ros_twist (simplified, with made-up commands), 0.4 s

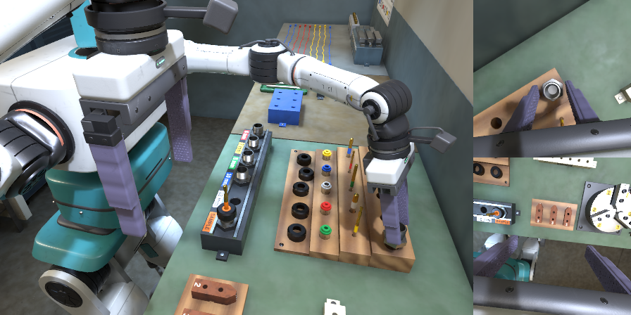R 307 -256 328, 0 0 -100, 0 -100 0, 128. L 659 -21 95, 28 -11 -95, -37 -93 0, 50. Base. Camera 479 -535 581, -22 79 -57, 97 25 -2

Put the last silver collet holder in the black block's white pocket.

right_twist: {linear: {x: 0.000, y: 0.000, z: 0.000}, angular: {x: 0.00, y: 0.00, z: 0.00}}
right_gripper: {position: 0.128}
left_twist: {linear: {x: 0.000, y: 0.000, z: -0.006}, angular: {x: 0.00, y: 0.00, z: 0.00}}
left_gripper: {position: 0.050}
cmd_vel: {linear: {x: 0.000, y: 0.000}, angular: {z: 0.000}}
